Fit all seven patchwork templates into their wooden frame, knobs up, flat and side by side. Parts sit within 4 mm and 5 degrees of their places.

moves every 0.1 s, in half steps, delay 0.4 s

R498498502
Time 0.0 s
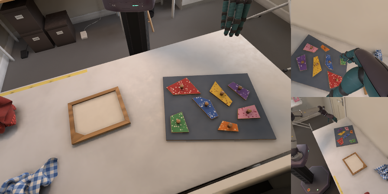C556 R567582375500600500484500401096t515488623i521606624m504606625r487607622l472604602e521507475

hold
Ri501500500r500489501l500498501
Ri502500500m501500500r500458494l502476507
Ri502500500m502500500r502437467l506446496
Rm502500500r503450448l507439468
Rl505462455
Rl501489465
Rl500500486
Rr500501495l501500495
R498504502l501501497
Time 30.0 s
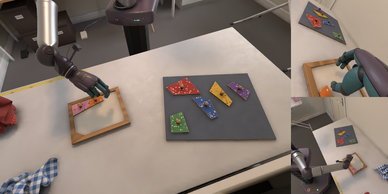C556 R444636348522597491588476459041t515518624i524575625m506575625r490540566l478539559e390565444

R624498489500486504500e559502443
R623498487500486504500
R625498487500486502500
R623498487500486502500
R624498489500486502500
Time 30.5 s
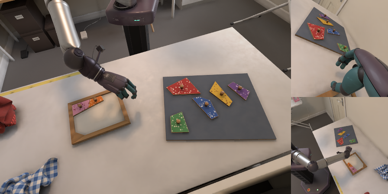C556 R473636344521598494592478468041t515518624i524575625m506575625r490541566l478539559e401563431

R624498489498486502500
R624498489498488502500
R624498489498488502500
R624498489500486504500
R623498487500486504500
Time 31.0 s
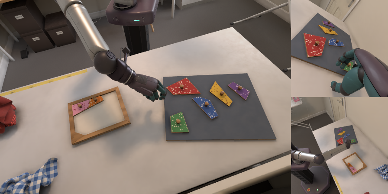C556 R501636341519598497596481479041t515518624i524575625m506575625r490541566l478539559e417564418

R619498487500486502500
R610498490498488502500
R596500493498490502500
R578502494498492502500
R562508497500494500500
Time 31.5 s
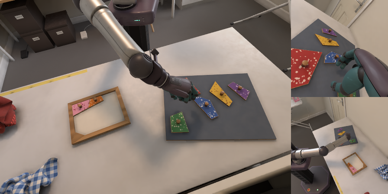C556 R529636338517599499598483489041t515518624i524575625m506575625r490541566l478539559e440567408

R546510497498496500500
R532512498498496500500
R516506499
R506502502
hold
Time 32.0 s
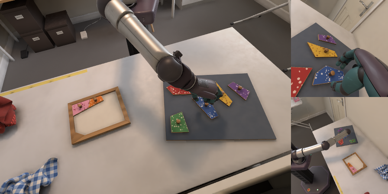C556 R549637336516599500599484497041t515518624i524575625m506575625r490541566l478539559e461573404

hold
hold
hold
R496496502
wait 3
R498506502t500505500i500495500m500496500
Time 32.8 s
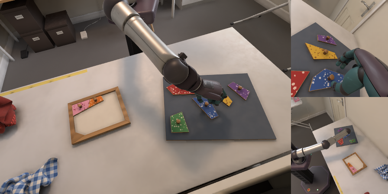C556 R552639336515599499599485498041t515518624i524575625m506575625r490541566l478539559e466576404

R498514502
R498522502t500505500i500495500m500496500
R498524502t500504500i500495500m500496500
R498524502t500504500i500495500m500496500
R498520502t500504500i500495500m500496500
R498516502t500504500i500495500m500496500
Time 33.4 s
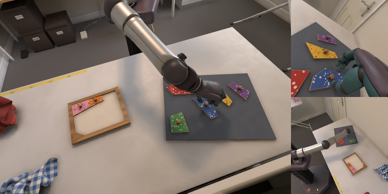C556 R552640335515599500599485498035t515522624i524571625m506572625r490541566l478539559e466577404

R498510502t500504500i500495500m500496500
Rt500504500i500495500m500496500
Rt500504500i500495500m500496500
Rt500504500i500495500m500496500
Rt500504500i500494500m500496500
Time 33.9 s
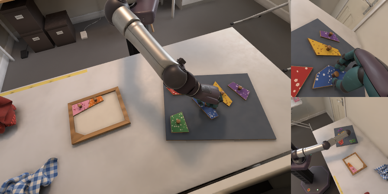C556 R552645335515599500599485498022t515528624i524564625m506566625r490541566l478539559e466580403

Rt500499500i500499500m500496500
Rt500499500m500495500
Rm500495500
Rt500506499i499496499m500500499
Rt501511497i499493498m500500498r500500498l501500498
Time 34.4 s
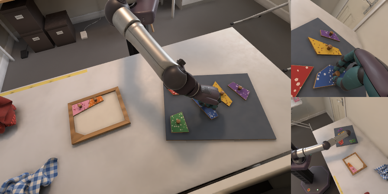C556 R552646335515599499599485498011t515532625i524557626m506560625r490541566l478539559e466580403

Rt501509498i499495499m500501499r500500497
R498490502500506500500m500498499l501500497
R498480502500510500500t501507498i499495498m500497499r500500497
R490466503500518500500t501507498i499494498m500496499r500500497l500500498
R482460501500524500500l500500498
